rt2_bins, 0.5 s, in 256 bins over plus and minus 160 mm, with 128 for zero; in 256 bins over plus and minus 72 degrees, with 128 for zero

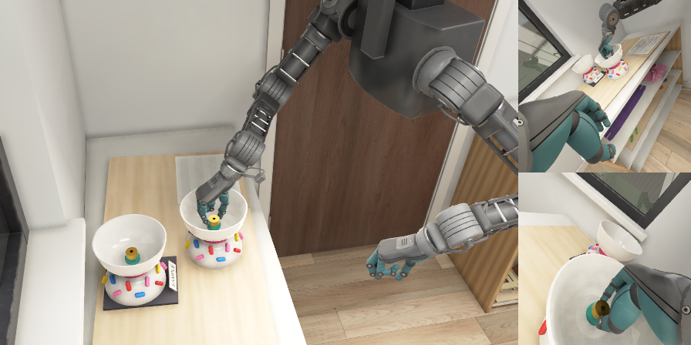R 580 35 129, 0 0 -100, 100 0 0, 13, tips 10 26 125, 18 63 125, 7 45 70, -10 41 62. L 320 447 212, 0 0 -100, -77 64 0, 30, tips 15 -25 124, 23 -69 126, 6 -69 125, -10 -40 66. Base. Camera 1007 1047 1183, -38 -68 -63, -89 45 4

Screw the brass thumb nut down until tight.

0 128 128 128 128 128 128 204 121 109 132 127 147 133 128 128 128 128 128 128 128 128 128 128 128 128 176 128 128 128 128 128 128 128 128 128 128 128 128 128 128 128
